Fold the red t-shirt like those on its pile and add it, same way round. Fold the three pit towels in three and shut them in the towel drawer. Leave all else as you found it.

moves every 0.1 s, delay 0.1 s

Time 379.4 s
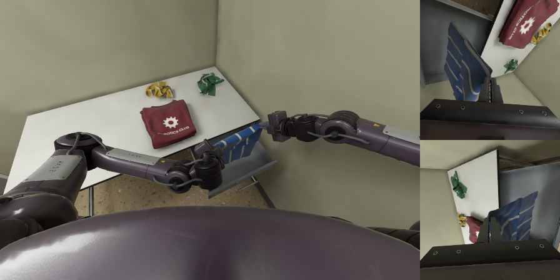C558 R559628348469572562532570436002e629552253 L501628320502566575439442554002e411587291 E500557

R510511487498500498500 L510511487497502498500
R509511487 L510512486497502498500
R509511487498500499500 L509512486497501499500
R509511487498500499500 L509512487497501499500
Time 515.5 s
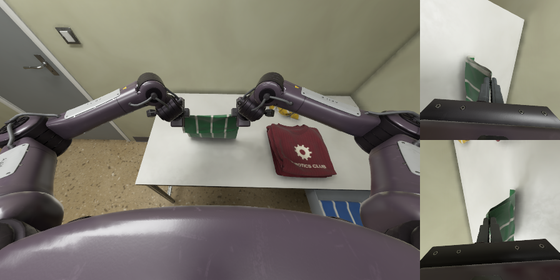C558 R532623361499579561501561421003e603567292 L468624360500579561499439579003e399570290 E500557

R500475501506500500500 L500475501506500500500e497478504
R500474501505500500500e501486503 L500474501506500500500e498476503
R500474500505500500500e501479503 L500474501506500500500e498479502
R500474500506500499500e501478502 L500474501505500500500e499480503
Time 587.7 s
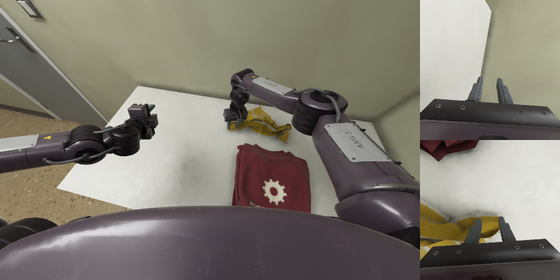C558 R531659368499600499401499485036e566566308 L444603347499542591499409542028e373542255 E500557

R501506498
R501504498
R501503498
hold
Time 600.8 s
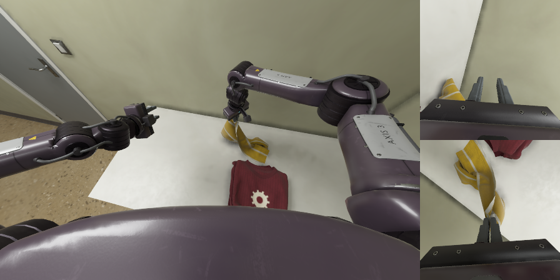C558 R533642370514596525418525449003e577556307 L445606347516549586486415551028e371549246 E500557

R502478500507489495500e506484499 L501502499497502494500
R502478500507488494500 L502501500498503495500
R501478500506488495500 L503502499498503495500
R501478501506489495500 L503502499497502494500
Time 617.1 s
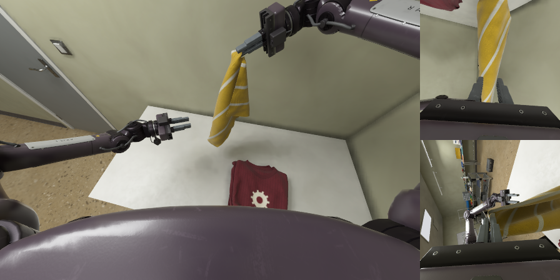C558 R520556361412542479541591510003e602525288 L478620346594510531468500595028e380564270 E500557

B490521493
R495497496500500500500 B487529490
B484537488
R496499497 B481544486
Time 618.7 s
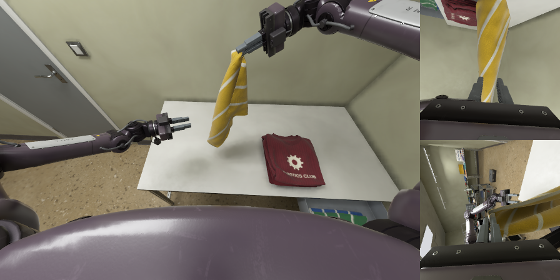C558 R521556362412542479541591510003e604526289 L478620347594509531468500595028e382564271 E500557

B489525491
B492517494
B495509497
hold
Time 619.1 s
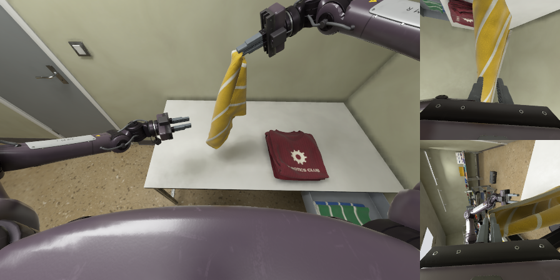C558 R521556362412542479541591510003e604526289 L479620346594509531468500595028e382564271 E500557

hold
hold
hold
hold
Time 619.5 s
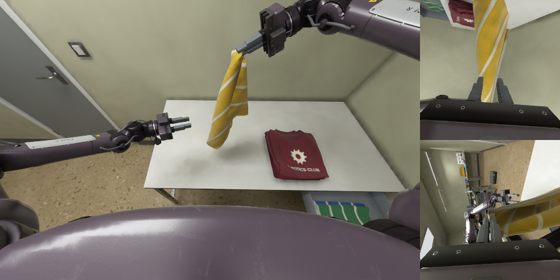C558 R520557361412542479541591510003e602526288 L478620346594510531468500595028e380564270 E500557

hold
hold
hold
hold
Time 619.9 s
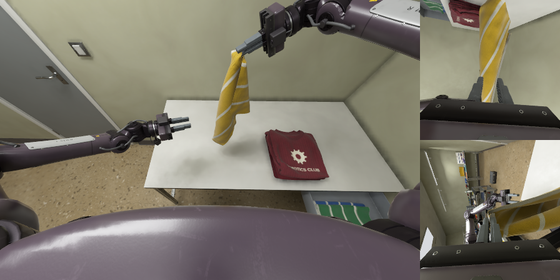C558 R521556361412542479541591510003e603525288 L478620346594509531468500595028e381564270 E500557

hold
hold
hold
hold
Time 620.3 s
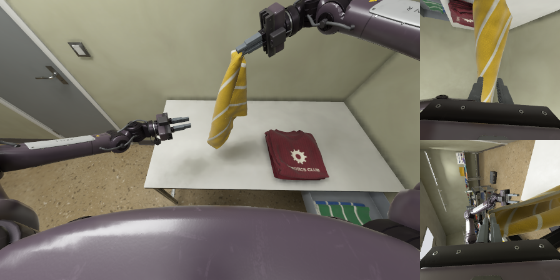C558 R521556361412542479541591510003e603526288 L478620346594509531468500595028e380564270 E500557

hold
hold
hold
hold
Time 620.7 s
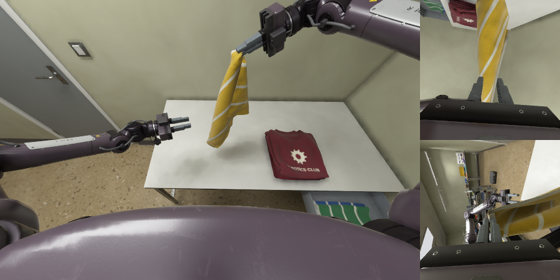C558 R521556361412542479541591510003e603525288 L478620346594509531468500595028e380564270 E500557

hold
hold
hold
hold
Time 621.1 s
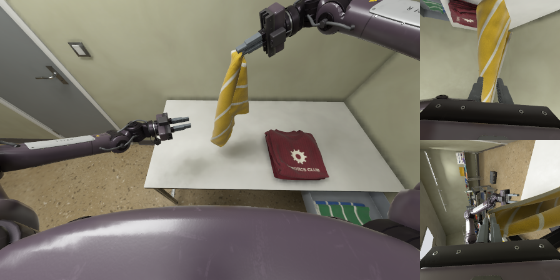C558 R521556361412542479541591510003e603525288 L478620346594509531468500595028e380564270 E500557

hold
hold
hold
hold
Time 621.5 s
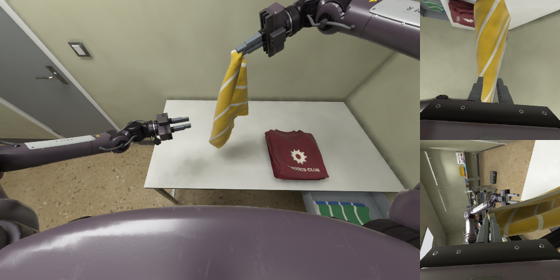C558 R521556361412542479541591510003e603525288 L478620346594509531468500595028e380564270 E500557

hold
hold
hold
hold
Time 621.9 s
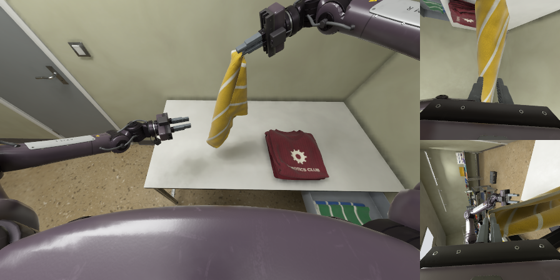C558 R521556361412542479541591510003e603525288 L478620346594509531468500595028e380564270 E500557

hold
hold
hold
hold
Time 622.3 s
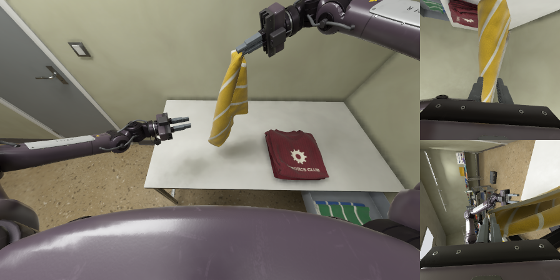C558 R521556361412542479541591510003e603525288 L478620346594509531468500595028e380564270 E500557

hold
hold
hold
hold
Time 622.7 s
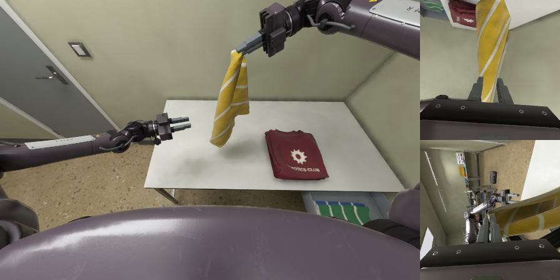C558 R521556361412542479541591510003e603525288 L478620346594509531468500595028e380564270 E500557

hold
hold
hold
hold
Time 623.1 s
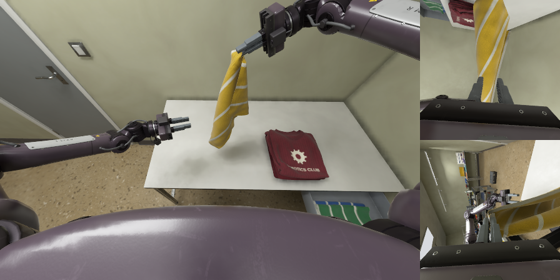C558 R521556361412542479541591510003e603525288 L478620346594509531468500595028e380564270 E500557

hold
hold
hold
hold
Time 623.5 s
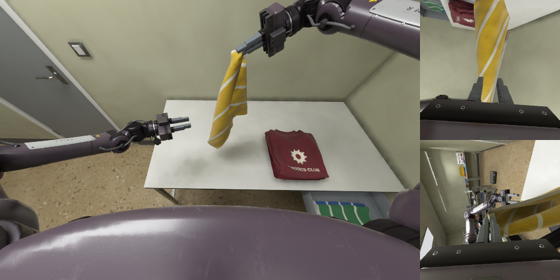C558 R521556361412542479541591510003e603525288 L478620346594509531468500595028e380564270 E500557

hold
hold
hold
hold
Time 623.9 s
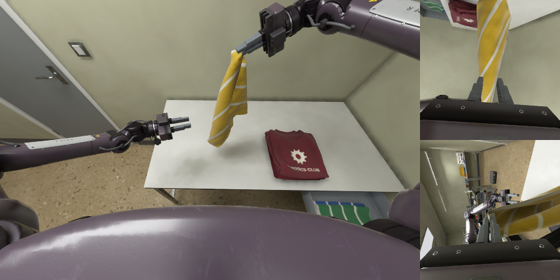C558 R521556361412542479541591510003e603525288 L478620346594509531468500595028e380564270 E500557

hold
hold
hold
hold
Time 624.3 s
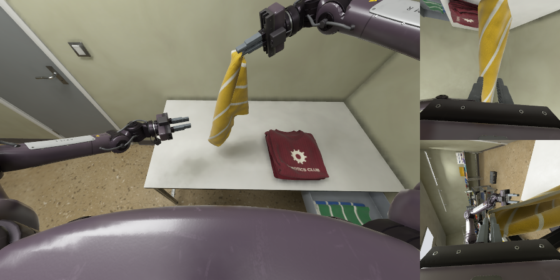C558 R521556361412542479541591510003e603525288 L478620346594509531468500595028e380564270 E500557

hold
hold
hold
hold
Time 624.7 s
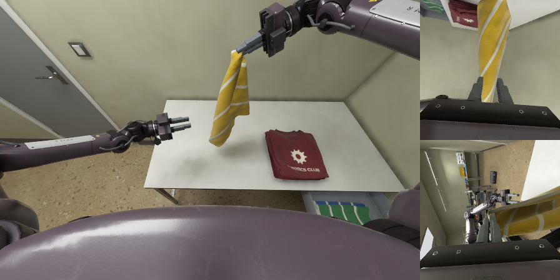C558 R521556361412542479541591510003e603525288 L478620346594509531468500595028e380564270 E500557

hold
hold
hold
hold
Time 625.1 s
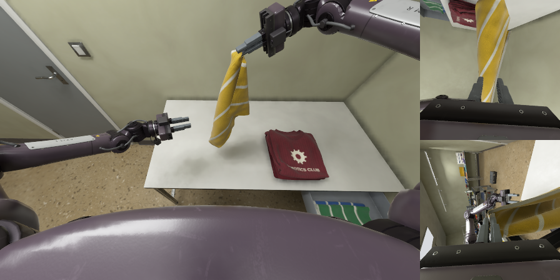C558 R521556361412542479541591510003e603525288 L478620346594509531468500595028e380564270 E500557

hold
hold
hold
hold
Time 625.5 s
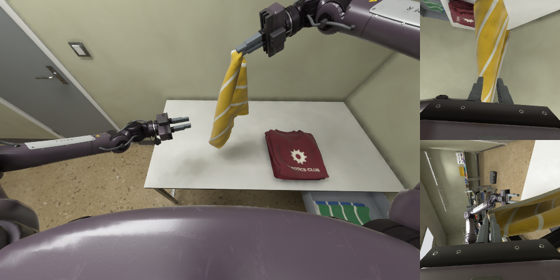C558 R521556361412542479541591510003e603525288 L478620346594509531468500595028e380564270 E500557

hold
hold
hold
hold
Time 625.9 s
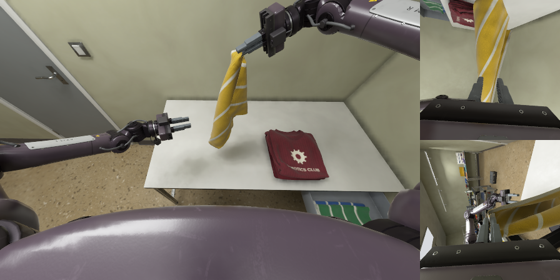C558 R521556361412542479541591510003e603525288 L478620346594509531468500595028e380564270 E500557

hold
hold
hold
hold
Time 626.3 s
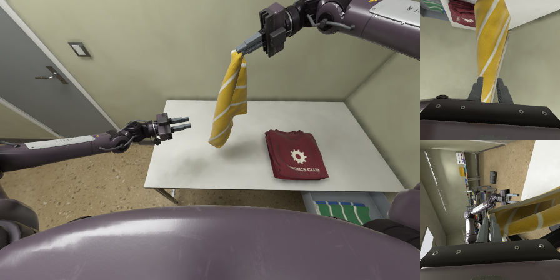C558 R521556361412542479541591510003e603525288 L478620346594509531468500595028e380564270 E500557

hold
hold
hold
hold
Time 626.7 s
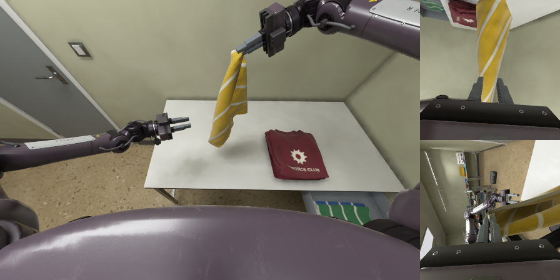C558 R521556361412542479541591510003e603525288 L478620346594509531468500595028e380564270 E500557

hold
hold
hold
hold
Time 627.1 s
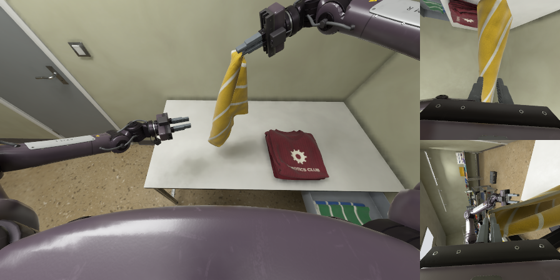C558 R521556361412542479541591510003e603525288 L478620346594509531468500595028e380564270 E500557

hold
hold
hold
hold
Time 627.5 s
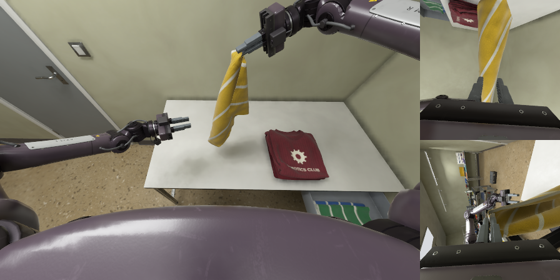C558 R521556361412542479541591510003e603525288 L478620346594509531468500595028e380564270 E500557

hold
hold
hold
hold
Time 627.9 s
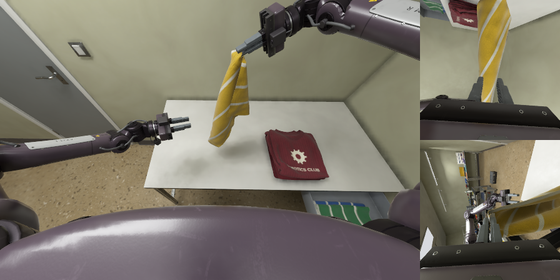C558 R521556361412542479541591510003e603525288 L478620346594509531468500595028e380564270 E500557

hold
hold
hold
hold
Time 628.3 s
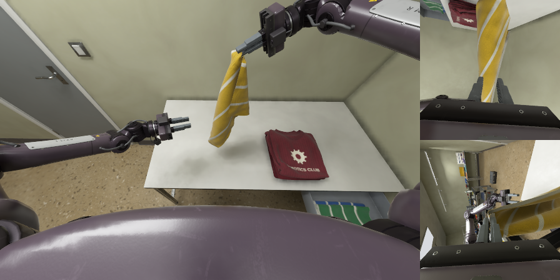C558 R521556361412542479541591510003e603525288 L478620346594509531468500595028e380564270 E500557

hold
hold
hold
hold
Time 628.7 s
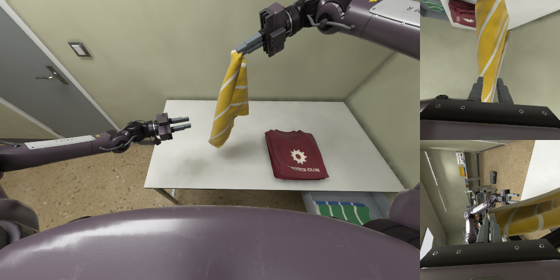C558 R521556361412542479541591510003e603525288 L478620346594509531468500595028e380564270 E500557

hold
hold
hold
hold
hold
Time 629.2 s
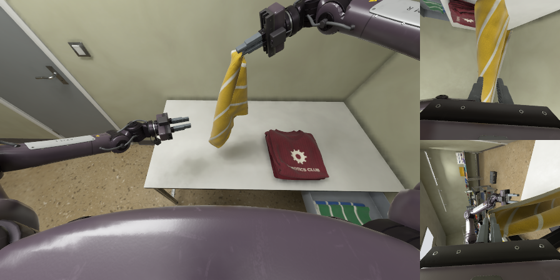C558 R521556361412542479541591510003e603525288 L478620346594509531468500595028e380564270 E500557

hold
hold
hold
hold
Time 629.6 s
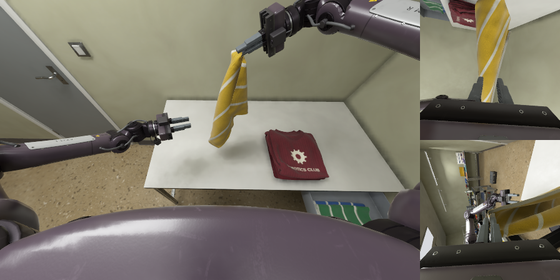C558 R521556361412542479541591510003e603525288 L478620346594509531468500595028e380564270 E500557

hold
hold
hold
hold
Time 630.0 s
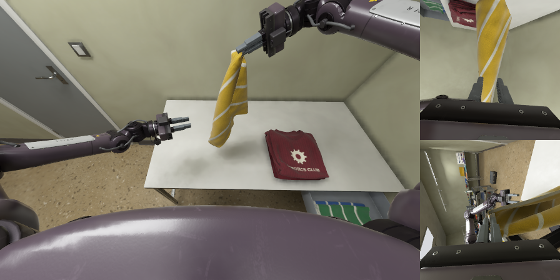C558 R521556361412542479541591510003e603525288 L478620346594509531468500595028e380564270 E500557

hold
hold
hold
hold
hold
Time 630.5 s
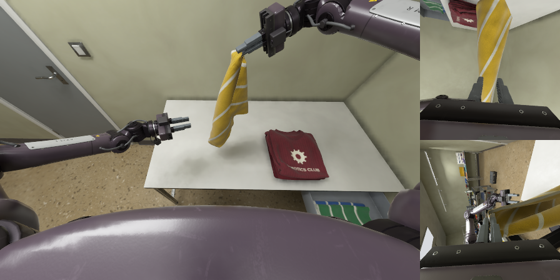C558 R521556361412542479541591510003e603525288 L478620346594509531468500595028e380564270 E500557

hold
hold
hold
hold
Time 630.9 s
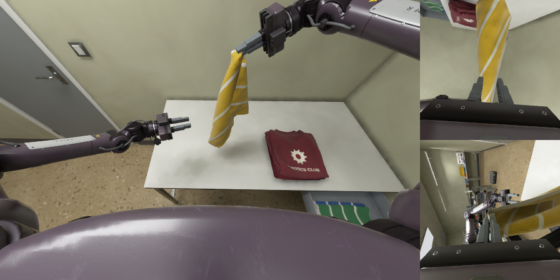C558 R521556361412542479541591510003e603525288 L478620346594509531468500595028e380564270 E500557

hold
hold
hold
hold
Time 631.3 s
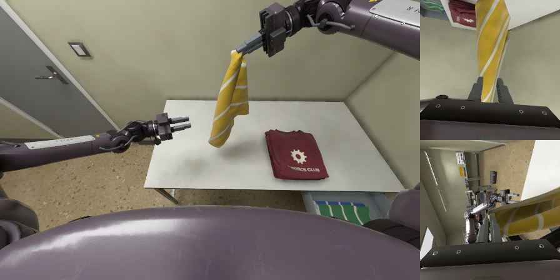C558 R521556361412542479541591510003e603525288 L478620346594509531468500595028e380564270 E500557

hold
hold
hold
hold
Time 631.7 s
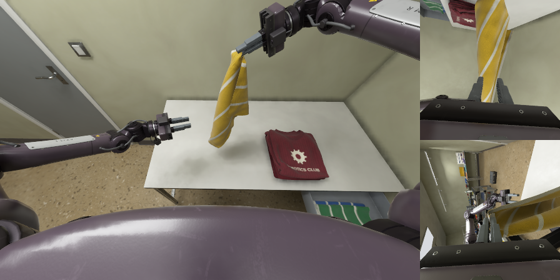C558 R521556361412542479541591510003e603525288 L478620346594509531468500595028e380564270 E500557

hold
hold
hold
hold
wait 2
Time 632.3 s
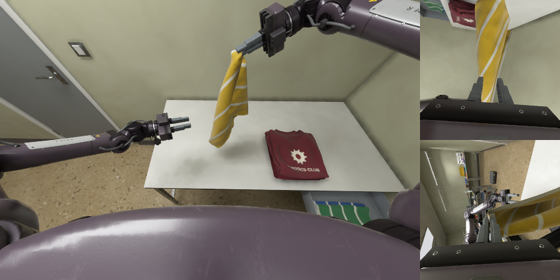C558 R521556361412542479541591510003e603525288 L478620346594509531468500595028e380564270 E500557

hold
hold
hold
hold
